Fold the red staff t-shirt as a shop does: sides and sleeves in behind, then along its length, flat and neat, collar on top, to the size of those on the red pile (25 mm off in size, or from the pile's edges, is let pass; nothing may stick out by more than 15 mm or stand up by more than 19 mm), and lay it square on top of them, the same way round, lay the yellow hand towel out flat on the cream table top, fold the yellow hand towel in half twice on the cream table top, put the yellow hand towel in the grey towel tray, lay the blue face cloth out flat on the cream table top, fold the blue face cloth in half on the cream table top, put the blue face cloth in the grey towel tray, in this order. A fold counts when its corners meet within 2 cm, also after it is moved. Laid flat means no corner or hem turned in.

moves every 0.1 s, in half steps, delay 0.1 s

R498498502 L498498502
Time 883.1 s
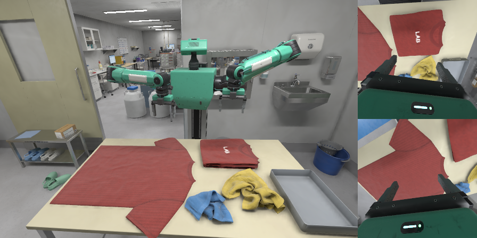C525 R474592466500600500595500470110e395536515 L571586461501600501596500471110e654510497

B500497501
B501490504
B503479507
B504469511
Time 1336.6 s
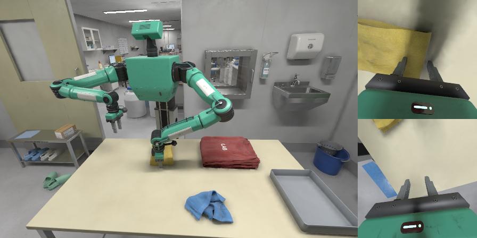C525 R397618473500600500475500403041e310554503 L466663448499597523507523403056e552571436

L501504502
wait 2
L501504504500500500497
L500504506502500499500
L500502508504500499492
L500502508504500501500
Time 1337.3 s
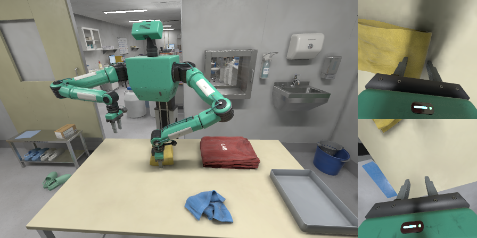C525 R397618473500600500475500403041e310554503 L466663448499597523507523403048e552572436

L500502508504500501495
L500502508504500501500
L500502508504500501496
L500504508506500500500
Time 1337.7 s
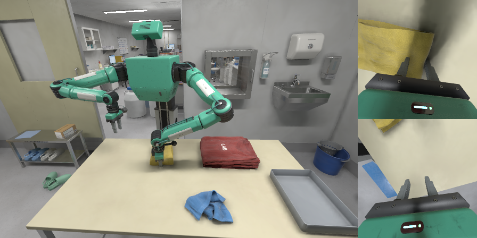C525 R397618473500600500475500403041e310554503 L466663449499596526507526404039e552572436

L500504508506500500496
L501504510506500500500
L501502510508500500495
L501504512509500502500
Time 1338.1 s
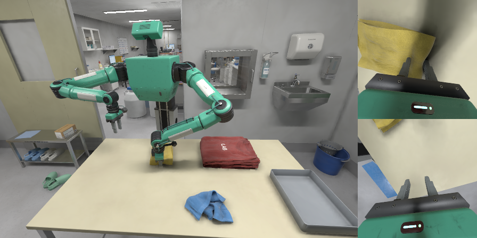C525 R397618473500600500475500403041e310554503 L466663450498595532507532405031e552573436

L500502508506500500500
hold
hold
hold
L502504506502500501497
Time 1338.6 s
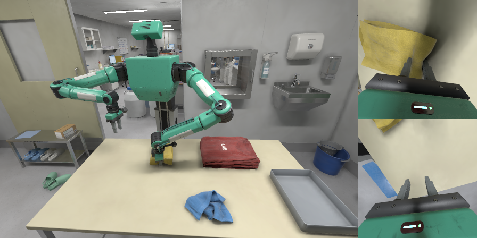C525 R397618473500600500475500403041e310554503 L466663450498594534507534406031e552573436

L500504508507500502500
L500502508511500501497
L501502510513502500500
L501502510513500500497
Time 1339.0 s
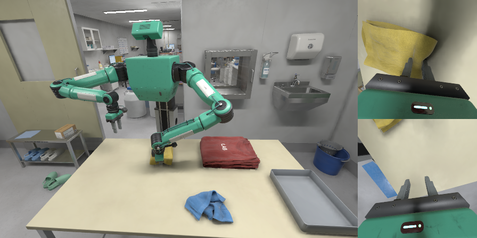C525 R397618473500600500475500403041e310554503 L466663451497592539507539408027e552574437

L501502510508500500500
L500502508504500501497
hold
L500502506500500500497
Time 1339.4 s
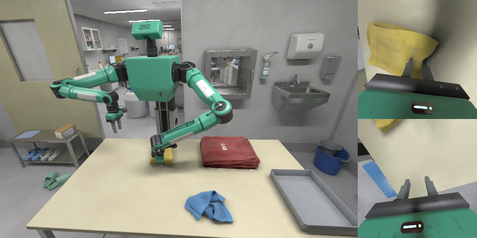C525 R397618473500600500475500403041e310554503 L466663452497590543506544410024e552574437

hold
L501502504502500499497
L501502504
L501502504500500500497
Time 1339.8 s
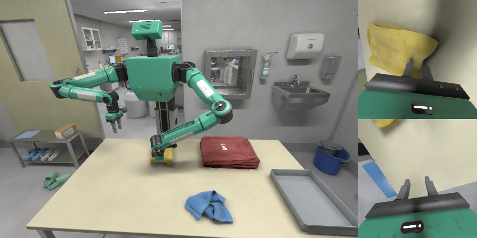C525 R397618473500600500475500403041e310554503 L466663452497590544506544410022e551574437

hold
L501504504500500500497
hold
L501504504500500500497
hold
L501502504500500500497
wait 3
L500498506
L500494508498500499500
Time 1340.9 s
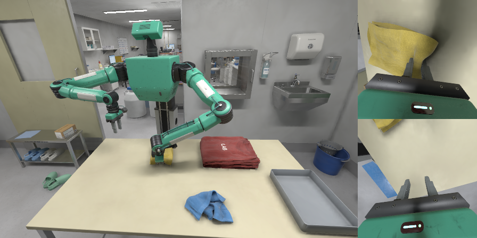C525 R397618473500600500475500403041e310554503 L466662452497590544506544410021e552574437

L500482508494500500497
L499472511492500500497
L500462513492500500497
L500458515492500500497
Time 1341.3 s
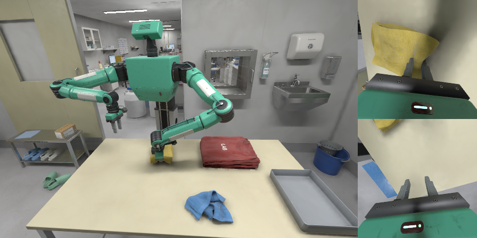C525 R397618473500600500475500403041e310554503 L466658454497592539506540408021e553573437

L500456515491500498497
L500456515489500499497
L500456515489500499497
L501456516489500499500
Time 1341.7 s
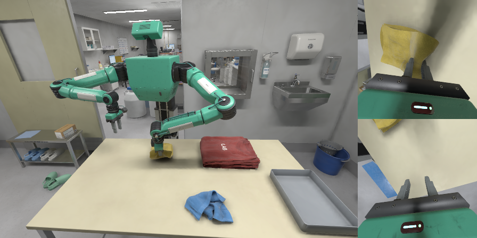C525 R397618473500600500475500403041e310554503 L466648457498595532506532405021e555567436

L498454515489500499500e500474492
L498456515489500499500
L500456515491500498500
L501456512491500498500
